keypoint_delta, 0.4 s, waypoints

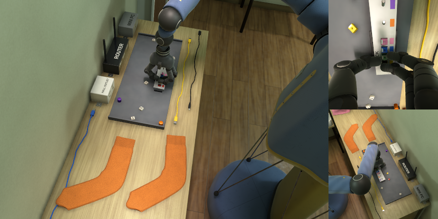R 66 1071 1016, 0 100 1, 97 0 -26, 3, tips 0 -15 156, 15 17 160, -15 4 155. Camera 1098, 6 79 62, 100 -8 0

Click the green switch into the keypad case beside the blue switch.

R501498500490500502510500497t500496501i500505501m500512503
